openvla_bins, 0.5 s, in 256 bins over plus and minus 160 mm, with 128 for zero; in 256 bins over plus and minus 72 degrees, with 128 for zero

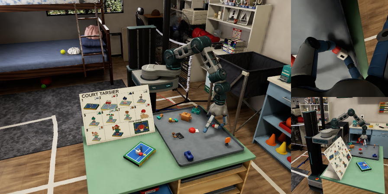R 448 177 1378, 0 88 47, 68 34 -65, 35, tips 0 -27 157, 124 0 138, 0 28 158, -124 0 138. Base. Camera 839, 0 -88 -47

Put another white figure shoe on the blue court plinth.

74 110 88 114 170 131 30 128 131 127 119 128 135 128 122 125 137 128 135 128 128 128
